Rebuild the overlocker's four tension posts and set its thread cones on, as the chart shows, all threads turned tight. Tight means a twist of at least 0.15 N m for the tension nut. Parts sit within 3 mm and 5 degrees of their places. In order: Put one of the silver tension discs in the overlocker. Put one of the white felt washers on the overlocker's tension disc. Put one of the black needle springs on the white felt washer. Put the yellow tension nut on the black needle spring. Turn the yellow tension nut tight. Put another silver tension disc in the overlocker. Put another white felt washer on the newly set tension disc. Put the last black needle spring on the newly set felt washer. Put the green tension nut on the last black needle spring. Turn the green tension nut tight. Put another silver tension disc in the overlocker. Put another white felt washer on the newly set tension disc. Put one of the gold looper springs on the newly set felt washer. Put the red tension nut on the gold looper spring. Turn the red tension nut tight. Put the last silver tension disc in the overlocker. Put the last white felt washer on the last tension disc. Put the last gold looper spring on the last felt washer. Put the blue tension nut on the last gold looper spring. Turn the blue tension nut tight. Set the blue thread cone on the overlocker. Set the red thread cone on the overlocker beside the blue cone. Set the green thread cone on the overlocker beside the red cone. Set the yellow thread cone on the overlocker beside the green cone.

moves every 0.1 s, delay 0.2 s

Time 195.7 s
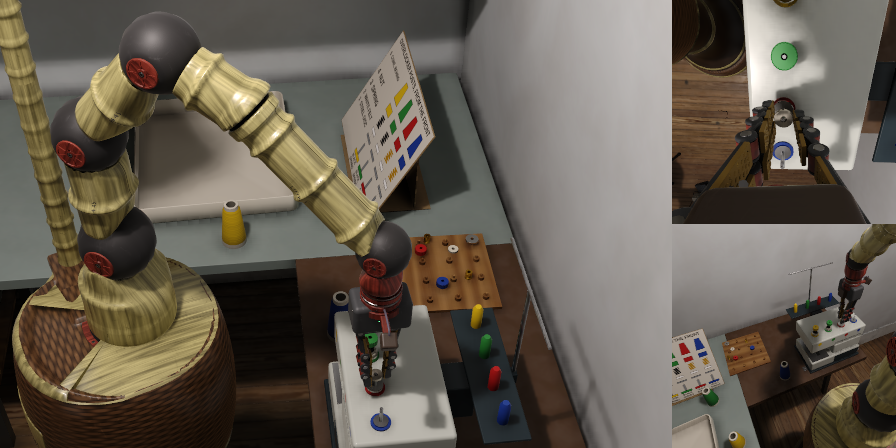C542 R520806500500600500599500517021e443673529

R498509501
R498506501
R499503500
R499500500
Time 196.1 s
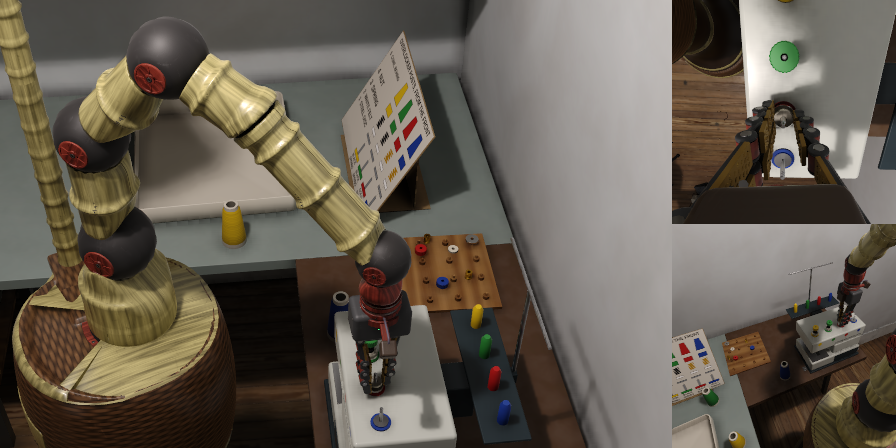C542 R520811500500600501599500517021e445674528

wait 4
R498498501
hold
hold
hold
R499499501500500500507
hold
hold
hold
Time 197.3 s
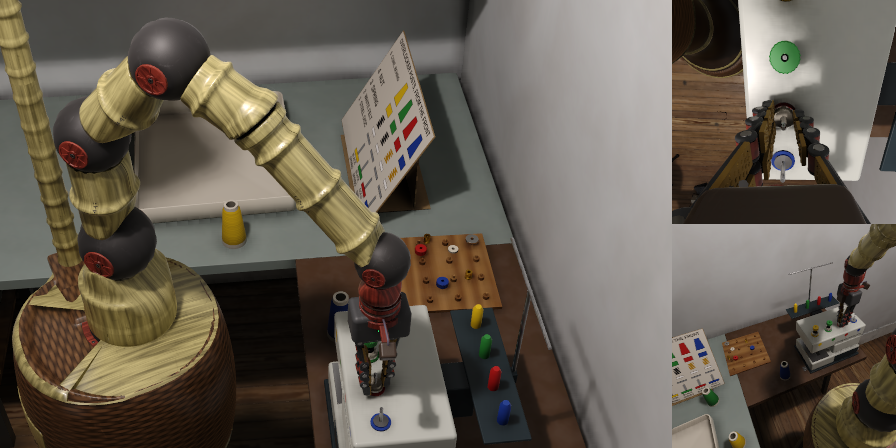C542 R520812501500600500599500517021e445674528

hold
hold
hold
hold
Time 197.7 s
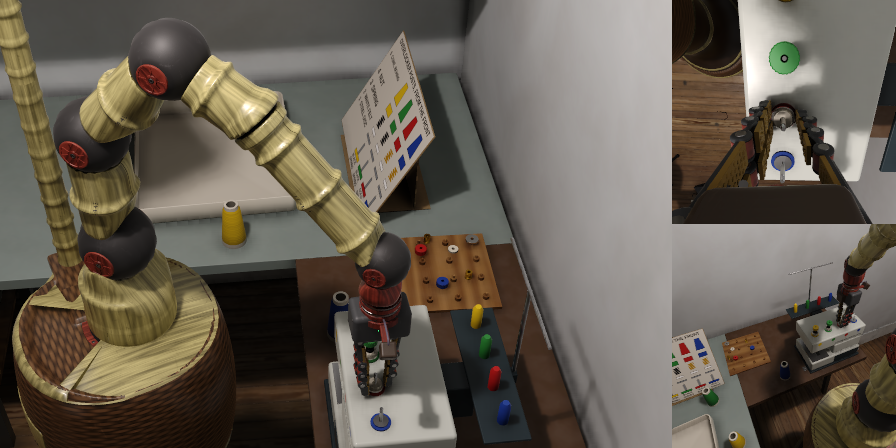C542 R520812501500600500599500517029e446674528

R498485500
R499471501
R503458507499502500500
R506458517500504500492
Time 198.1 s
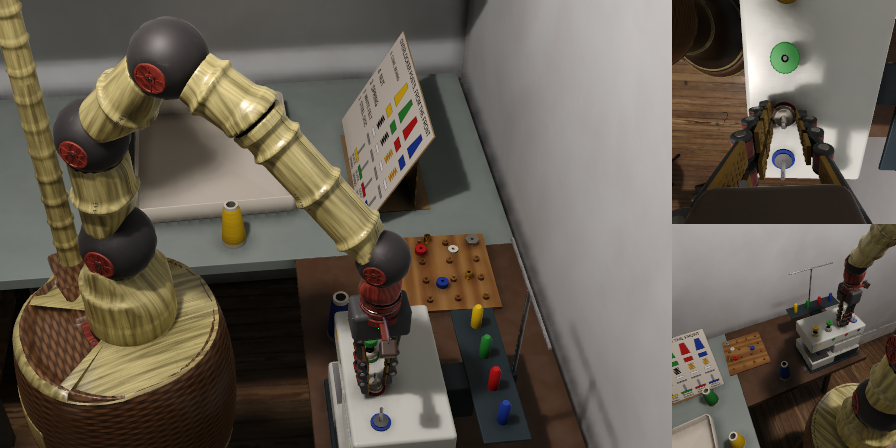C542 R520809501500600500599500517029e445674528

R515471532500507500500
R521488544500510500500
R525500551500511501500
R525503552501511500500
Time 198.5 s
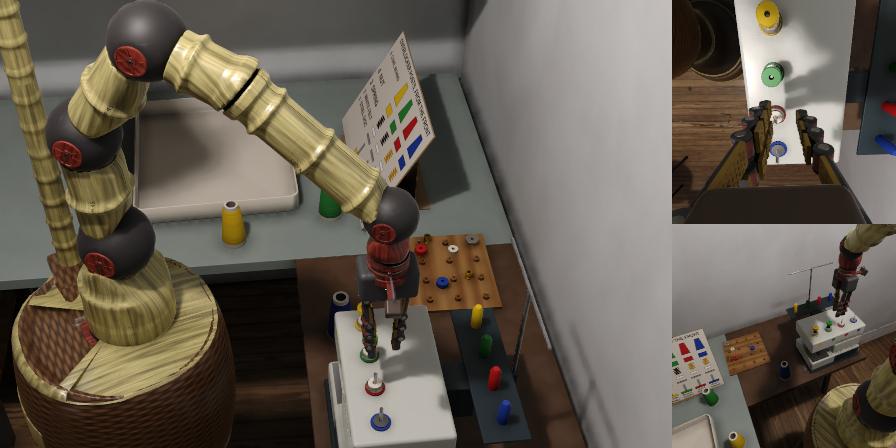C542 R524795509500600500600500510028e438670532

R523506552501511500500
R523507552501512499500
R523510552501512499500
R524511551501512499500
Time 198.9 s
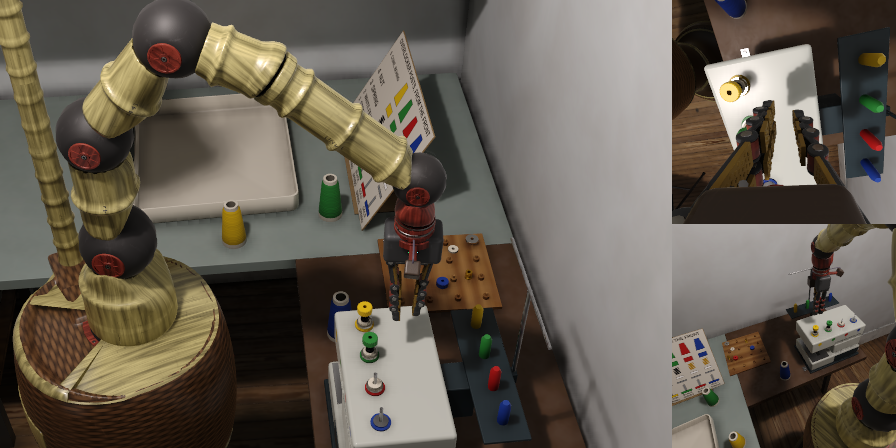C542 R535797530499600499600501494021e445672537

R524513551501512500500
R523515550501512500500
R522519548501512499500
R521524546501512499500
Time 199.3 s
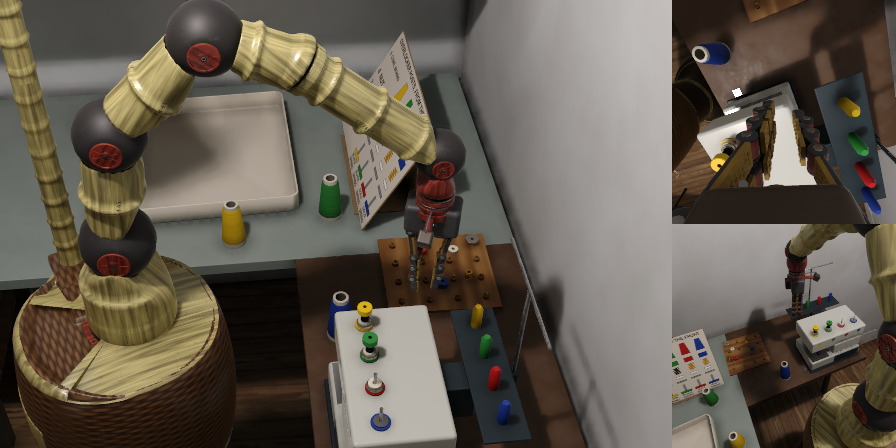C542 R545802551499600499597501478021e455676543

R520529544501512499500
R520533542500511499500
R519536541500511499500
R518536540501512499500
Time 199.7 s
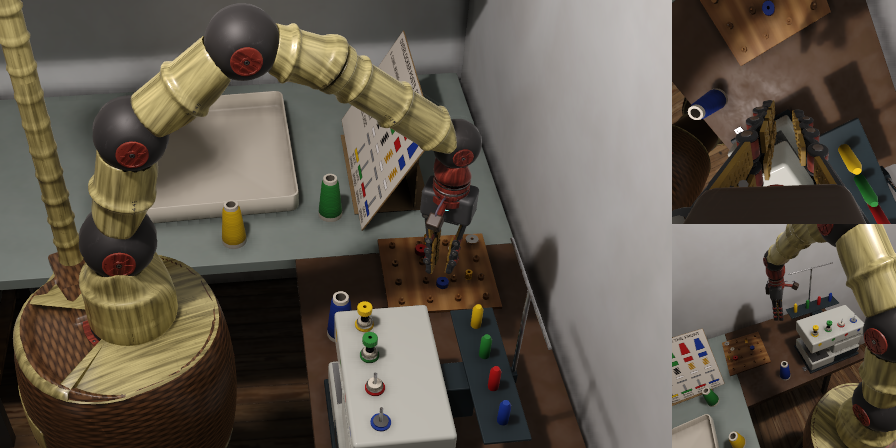C542 R553811567499600500593500464021e467683551

R518536540501512499500
R519536540501512499500
R519537540501512499500
R519537539501512499500
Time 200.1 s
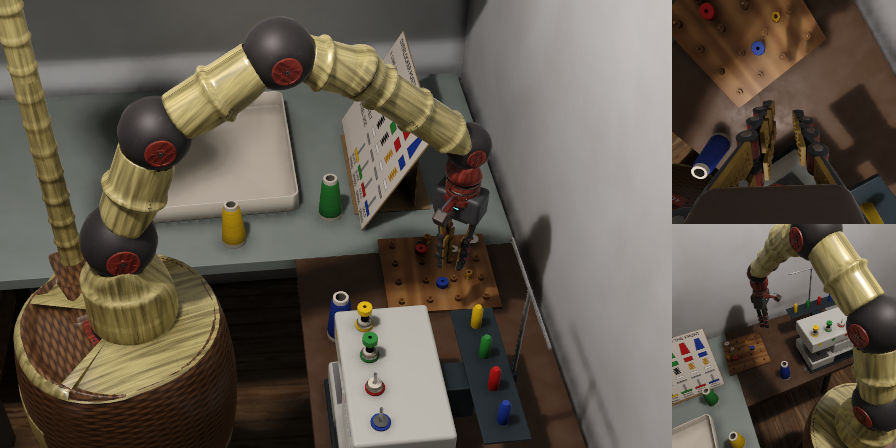C542 R562827586500600499585500448021e479694561

R519536539501511499500
R519537539501511499500
R518538538501511499500
R516538533500510499500
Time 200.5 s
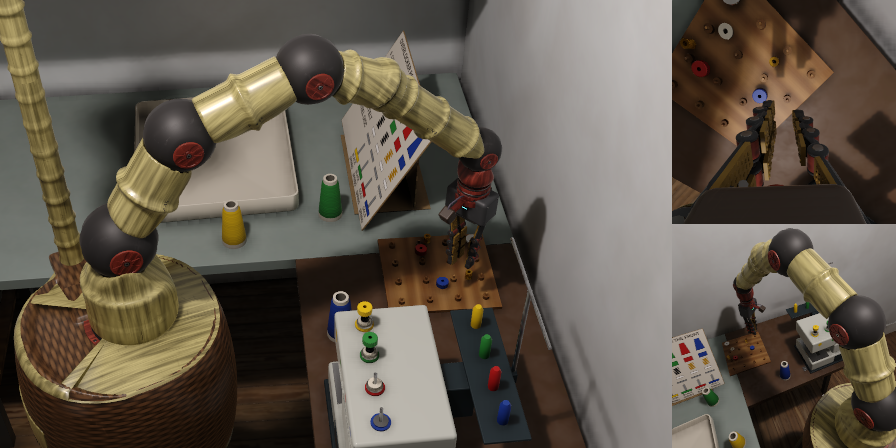C542 R570842603499600500576500435021e490708571

R510534521500507499500
R504527509
R500515501
hold
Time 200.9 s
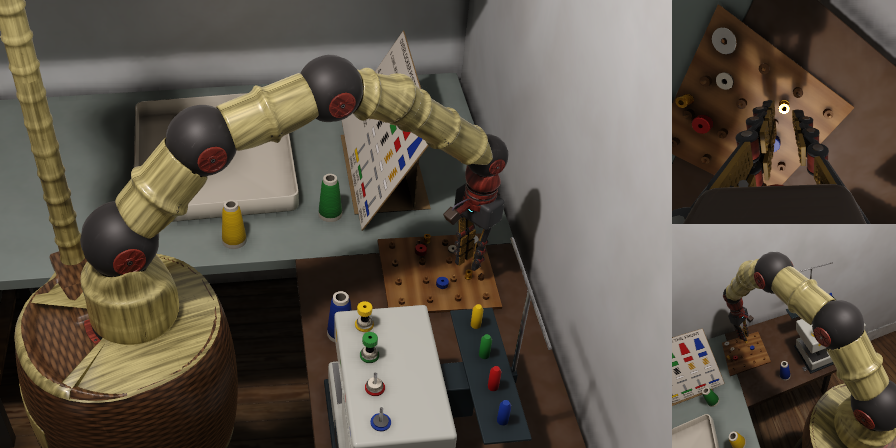C542 R576857614499600499567500426021e498723580

hold
R499499499501500500500
hold
R500499499
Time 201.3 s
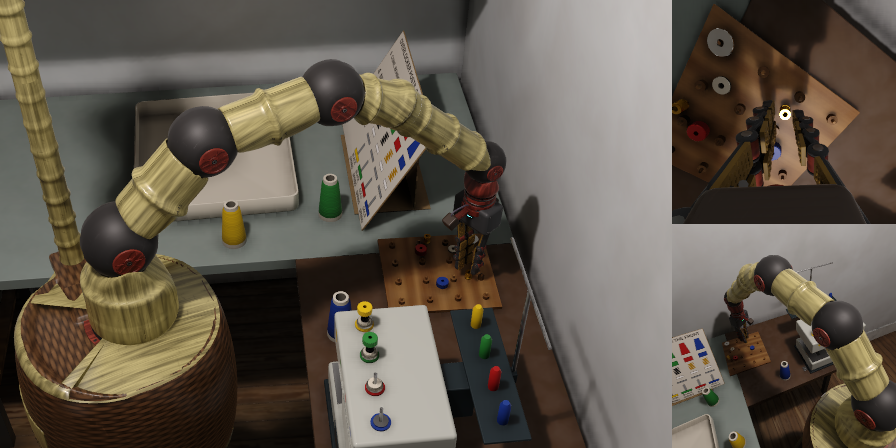C542 R575859615500600500567500426021e499726580

hold
R500499498
R500503499
R500509499
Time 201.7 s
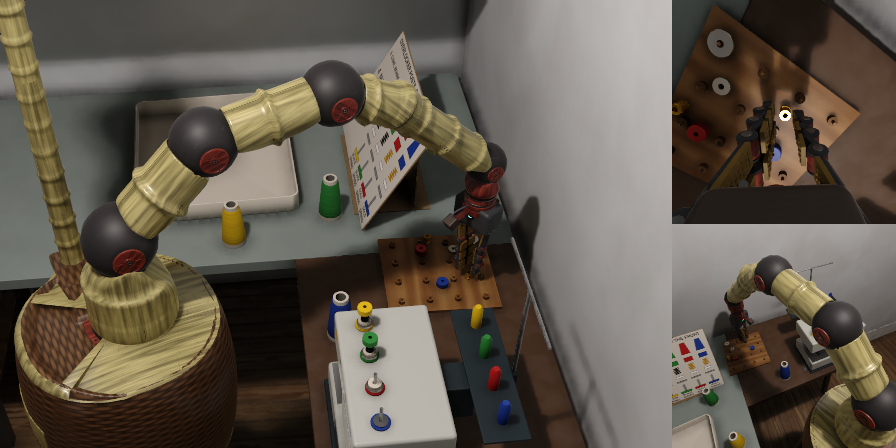C542 R576859615500600500567500426021e499726580

R499510499
R499507499
hold
hold
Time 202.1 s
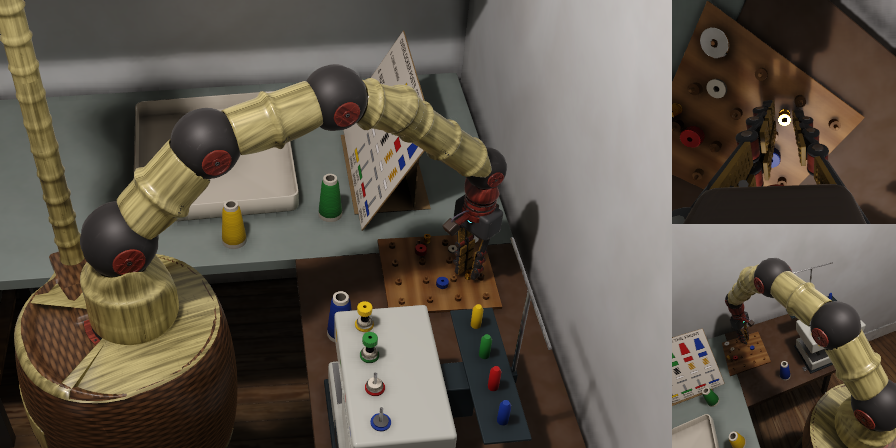C542 R576863615500600500567500426020e500728581

R499498499500500500491
hold
hold
hold
hold
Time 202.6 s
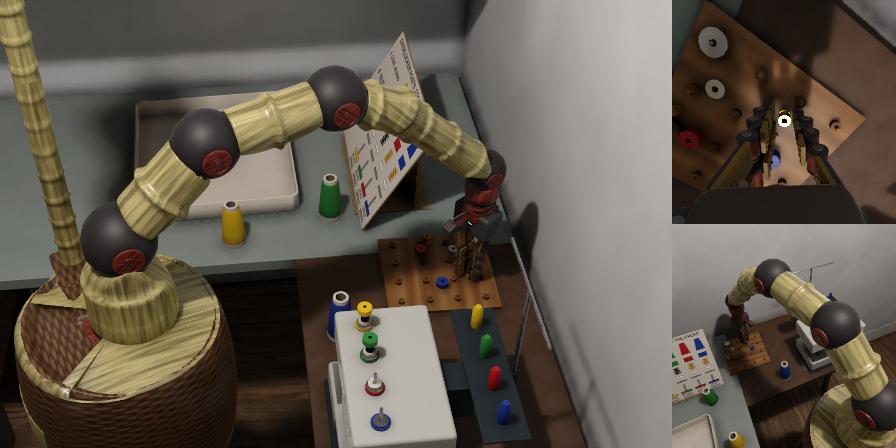C542 R576864615500600500567500426021e500729581

hold
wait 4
R500498498
hold
hold
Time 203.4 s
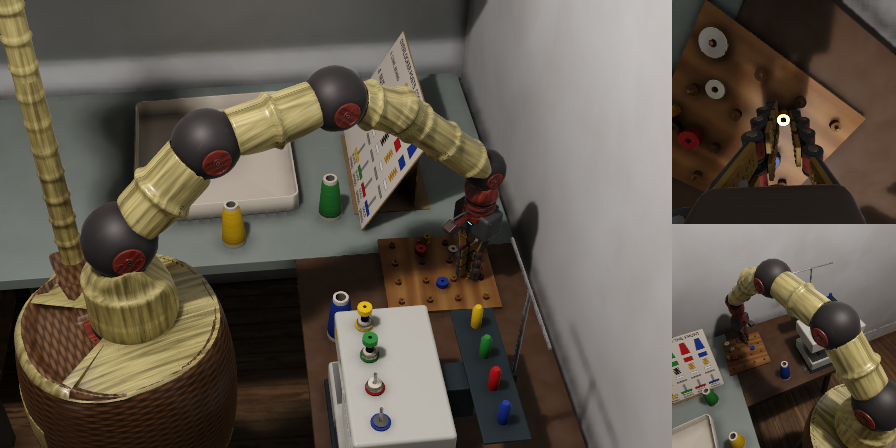C542 R576864615500600500567500426013e500729581

hold
R499486499
R499471498
R497456492
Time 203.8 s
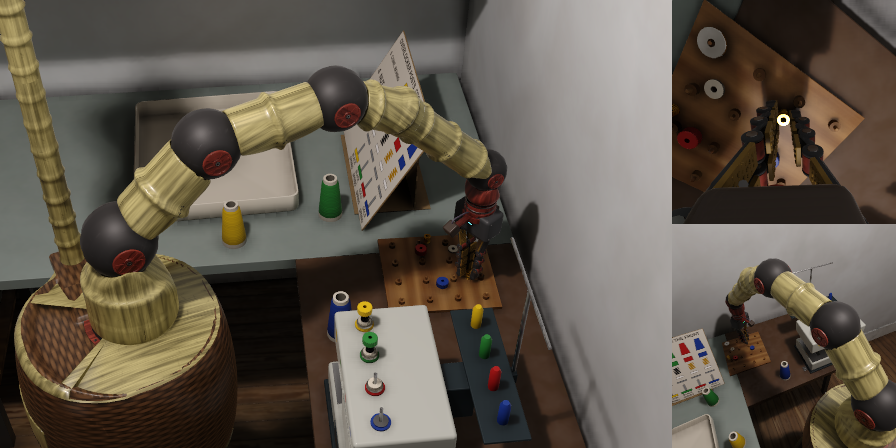C542 R576863614500600500567500426013e500729581

R491451484
R486452473500501500500
R483456466
R481460461
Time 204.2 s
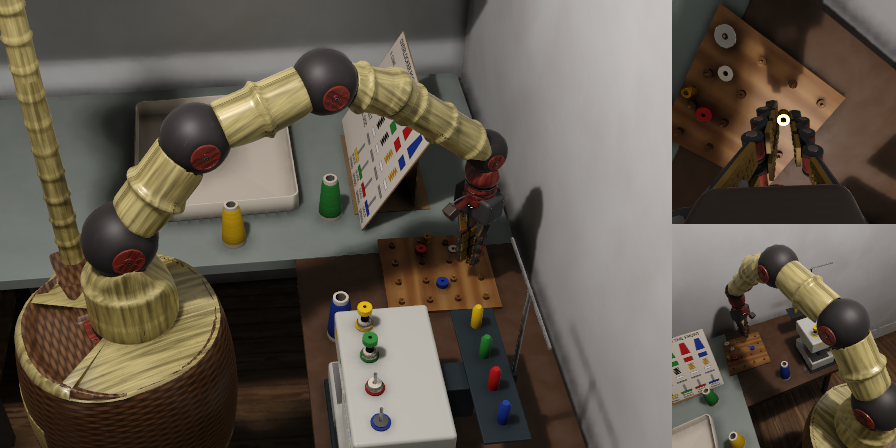C542 R574847610500600500567500426013e496718577

R481460461
R481460461
R481460461500501501500
R480460461
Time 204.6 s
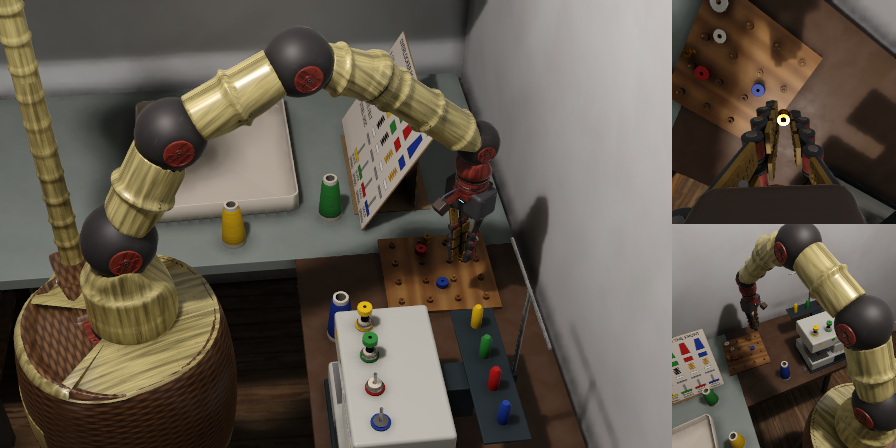C542 R567831595501600501567500425013e486702568

R480460461
R480460461
R481460461
R480461460499501501500
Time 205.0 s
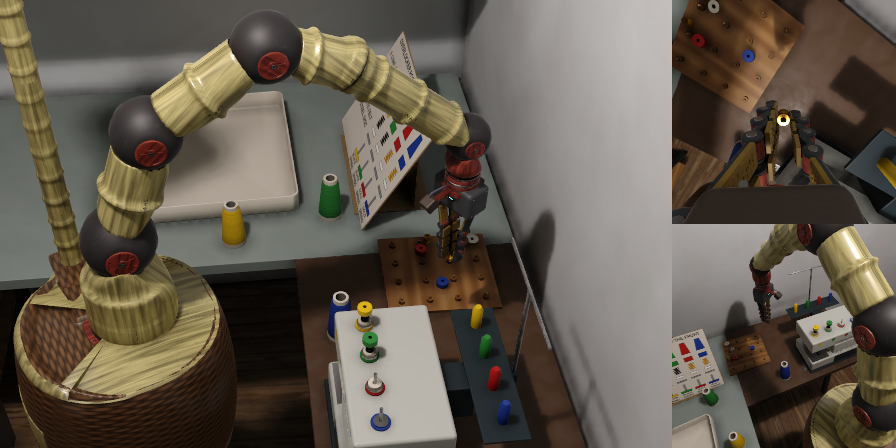C542 R559815580501600501566500425013e475689558

R480463459
R478469456
R477475453
R475484450
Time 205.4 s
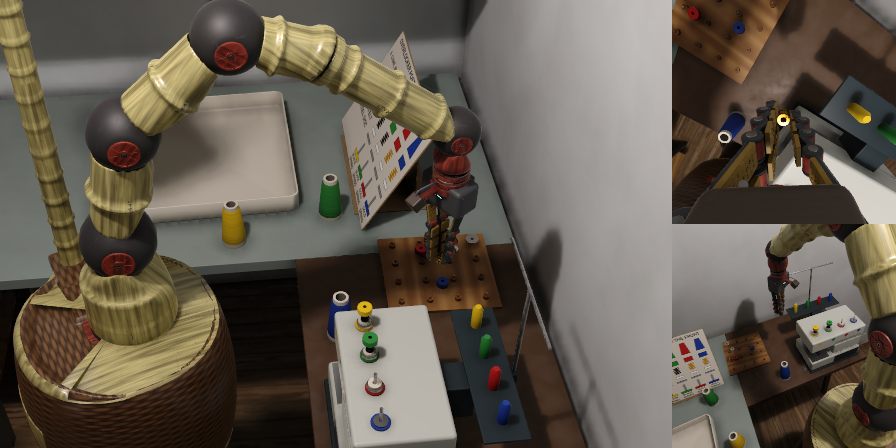C542 R551800563501600501565500424013e462679550

R474490449499501500500
R473495448
R473496448
R473496448
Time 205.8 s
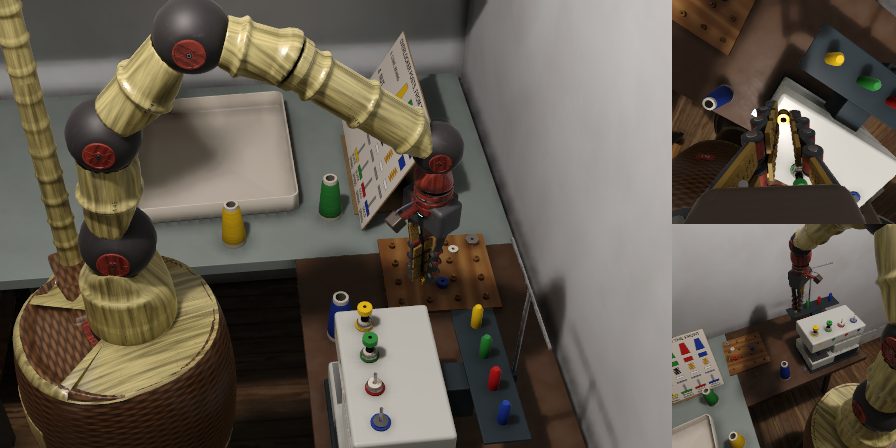C542 R541795543501600501565500424013e451674542

R474497448500501501500
R474497448
R474498448
R474501450
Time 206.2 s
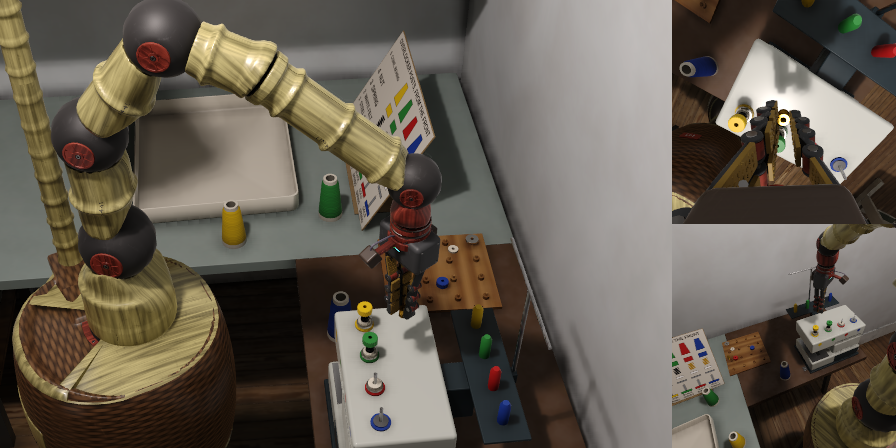C542 R531794522500600501564501423013e443671536

R476506454
R483513467
R490517482
R496512494
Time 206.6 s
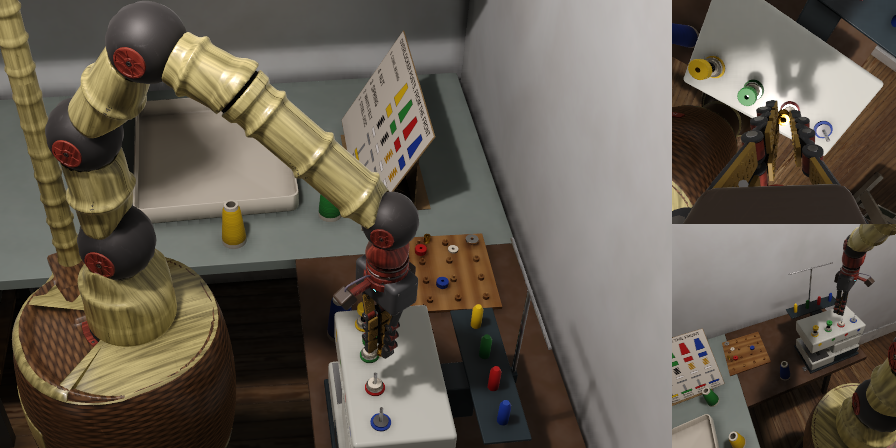C542 R521795503500600501564501423013e438670532

R498504499
hold
hold
hold
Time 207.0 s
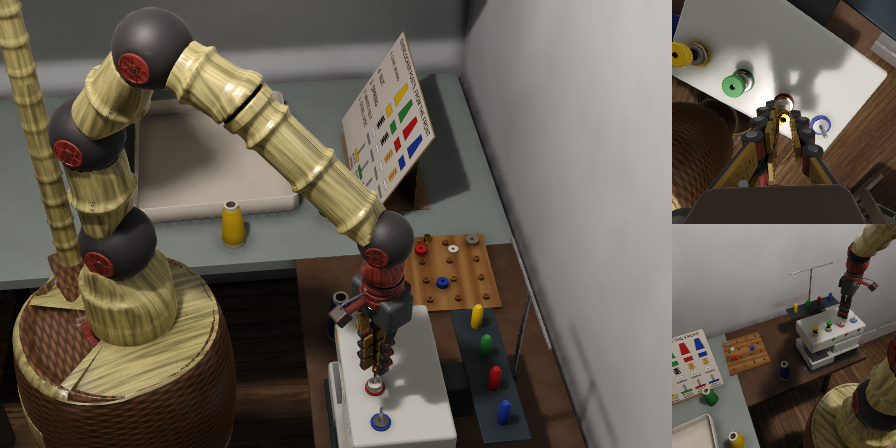C542 R520800500500600501564501423013e440671530

hold
hold
hold
hold
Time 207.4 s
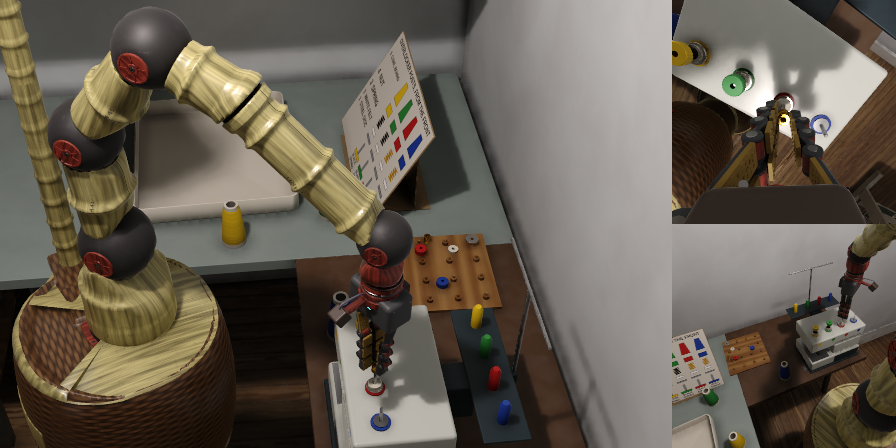C542 R520800500500600500564501423013e440671530

R498500501
R499502501
R499504501
R499505500
R498507500
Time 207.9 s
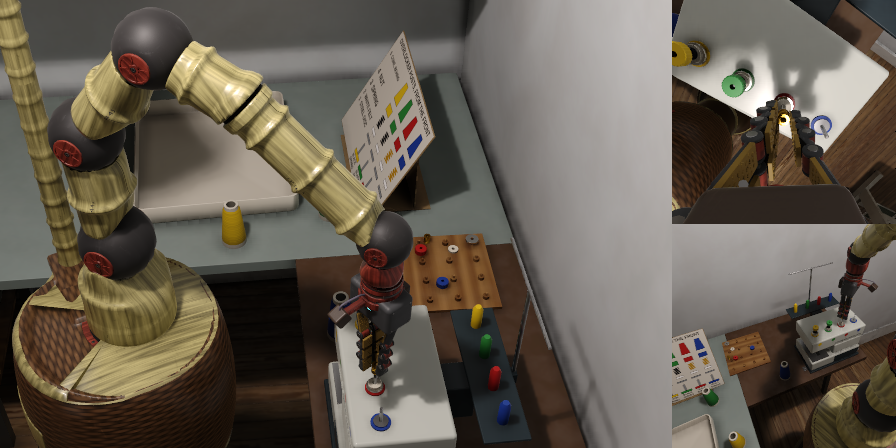C542 R520801500500600500564501423013e440672530

R498509501
R498511501
R498512501
R498509500
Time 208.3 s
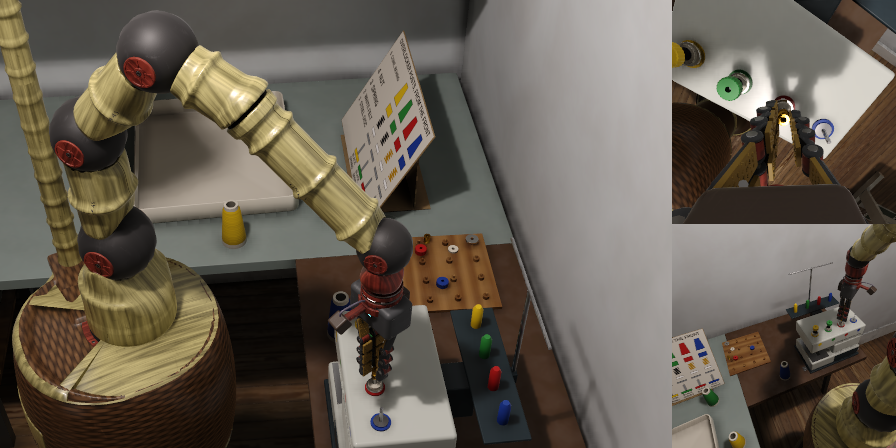C542 R520805500500600500564501423013e442672529

R498504500
R499500500
hold
hold
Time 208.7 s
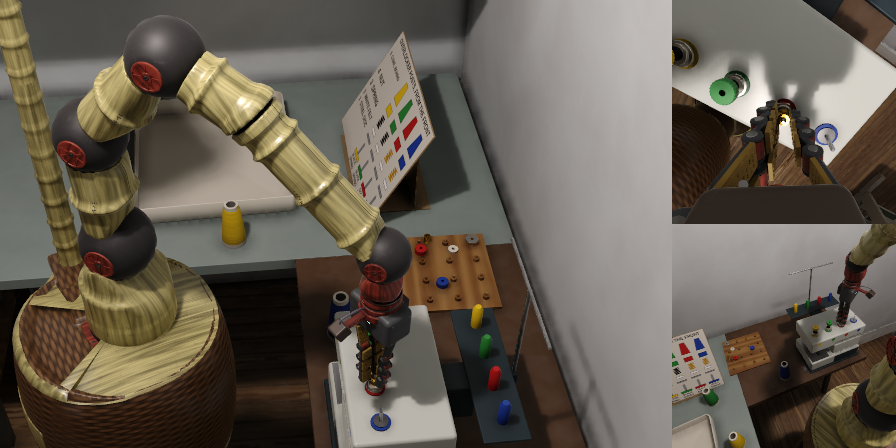C542 R520808500500600500564501423013e444674528

R499499501500501500508
Re503497500
hold
hold
hold
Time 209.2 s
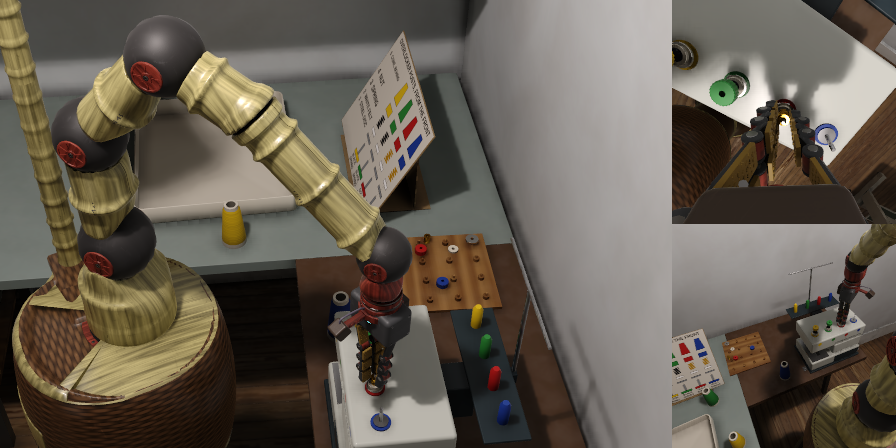C542 R520808500500600500563501423013e444673528

hold
hold
hold
hold
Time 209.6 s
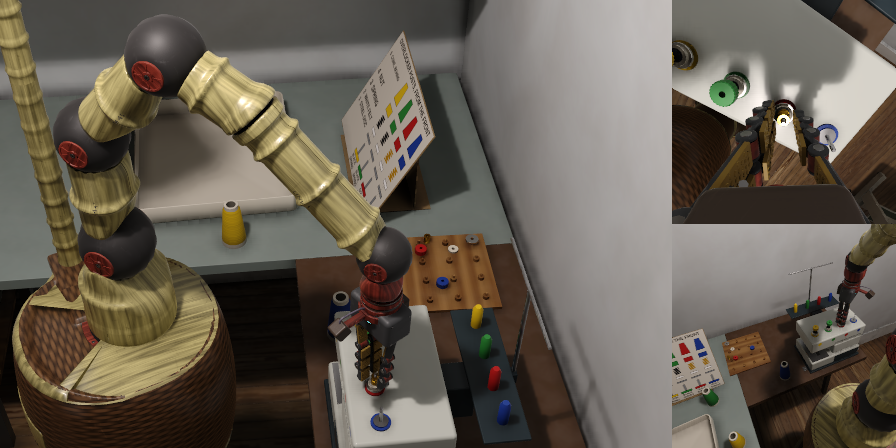C542 R520808500500600500563501423021e444673528

hold
R499484500
R500471502500499500510
R508464513500497499500
R517470526500494500500
R527483539500491500500
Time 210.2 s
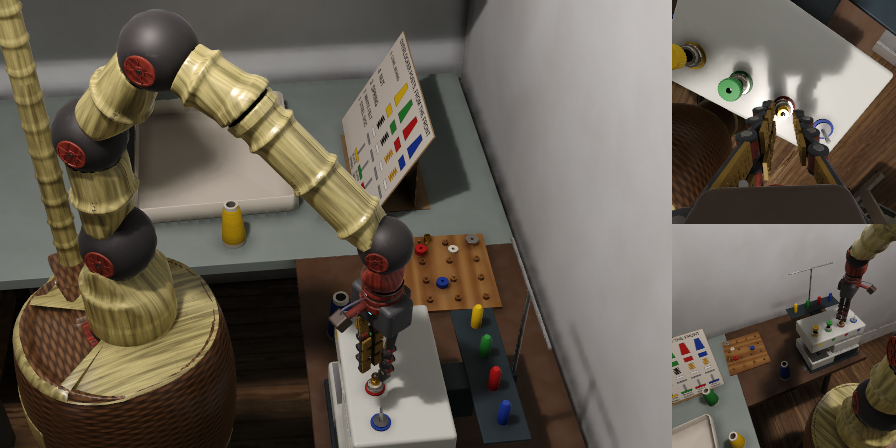C542 R521801501500600500564500423021e442672529

R532495546500489500500
R530503551500488500500
R526505553500489500500
R521507555501489499500
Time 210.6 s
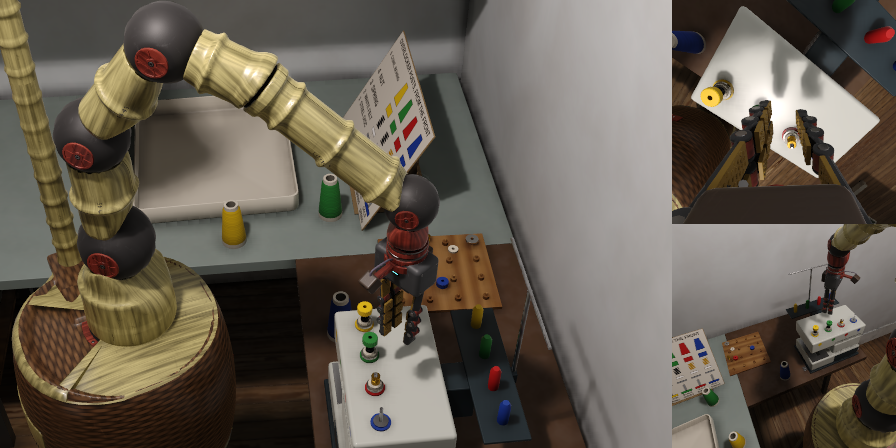C542 R532796517500600500573500432031e444671533

R518509556501489499500
R516510556501488499500
R514511557501488500500
R512512557501489499500
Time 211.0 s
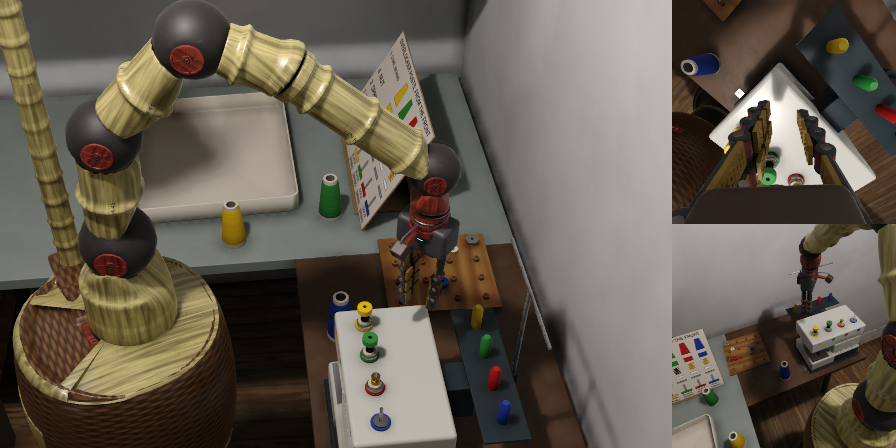C542 R541799539500600499583500444031e452674539

R510513558501489499500
R507514557501489499500
R505515557502488500500
R505517557502488500500
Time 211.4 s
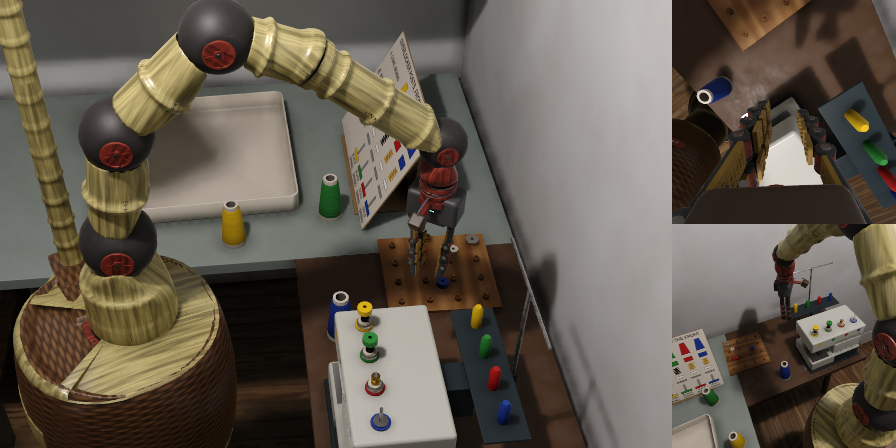C542 R546805562500600499591500458031e459678548

R505519557501489500500
R504519557501489499500
R503518556501489499500
R502518556501488500500
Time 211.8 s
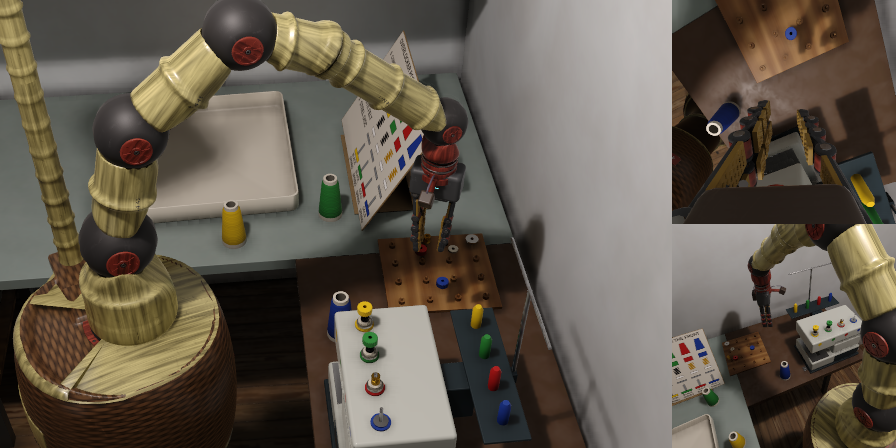C542 R549812586499600499596500473031e466683558

R502518556501489500500
R502519556501489500500
R502518555502489499500
R502520555502488499500
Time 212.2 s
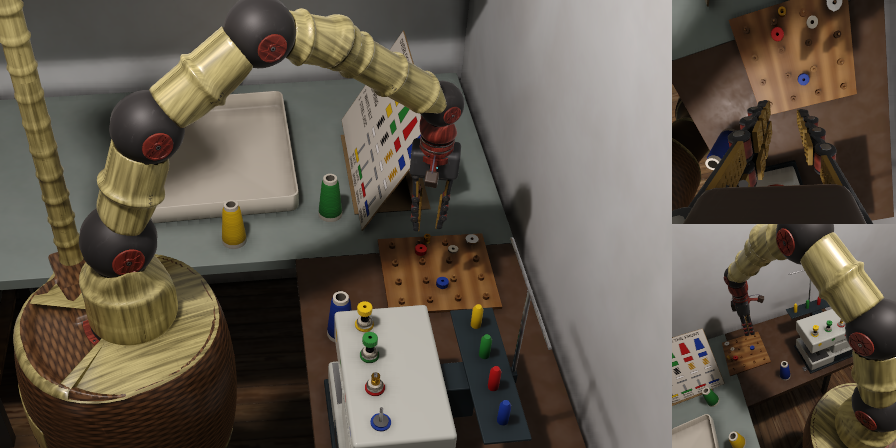C542 R550820609499600499599500489031e472690570

R502523551501489499500
R501537534501493500500
R500550515
R499559501
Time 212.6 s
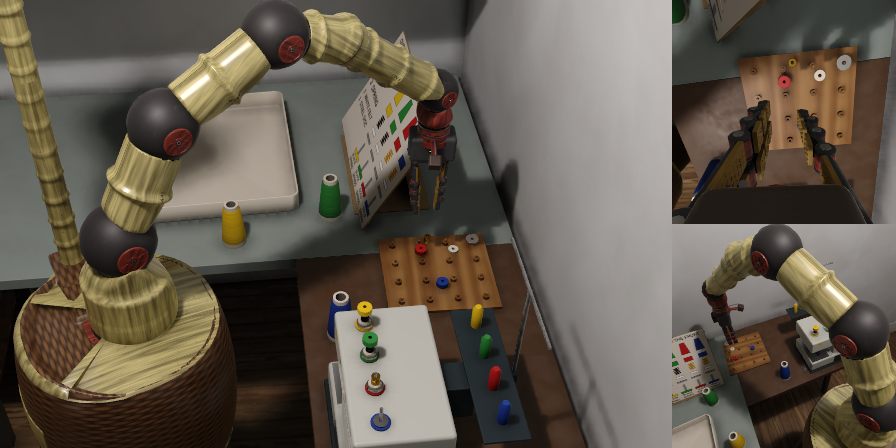C542 R551829631500600499600500504031e477699583

R500556498
R499548497
R499537498
R500520498
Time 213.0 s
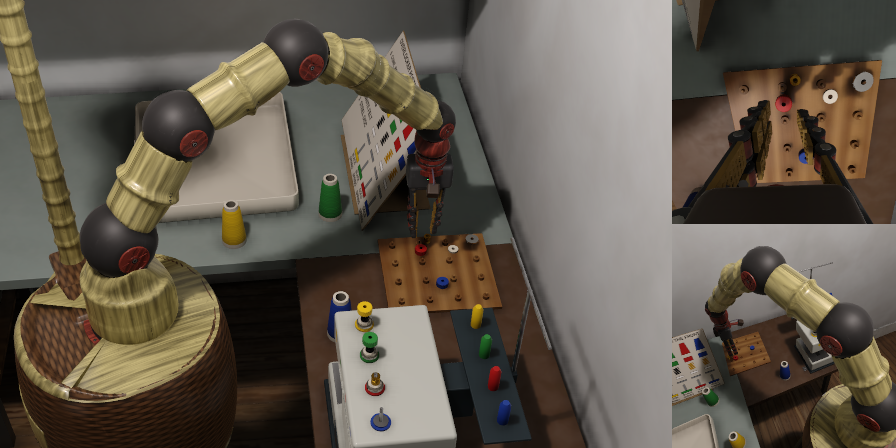C542 R551852633499600499600501505031e484712589

R500506498
hold
hold
hold
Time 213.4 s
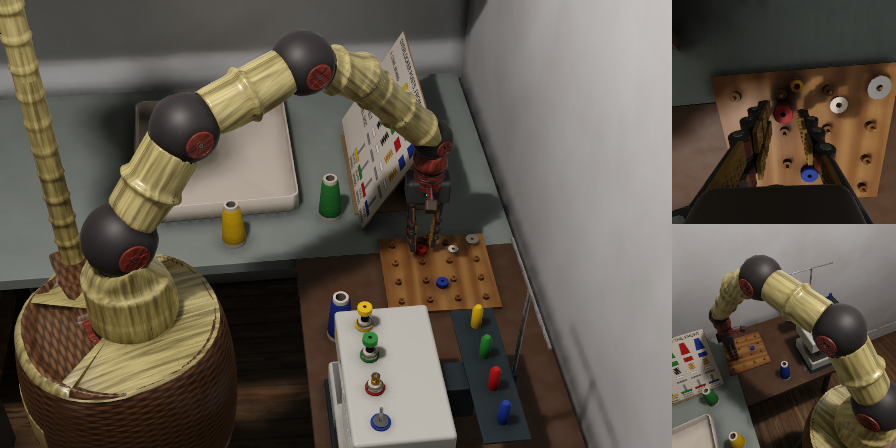C542 R551859633500600500600500505031e487718591

hold
hold
R500499498
hold
hold
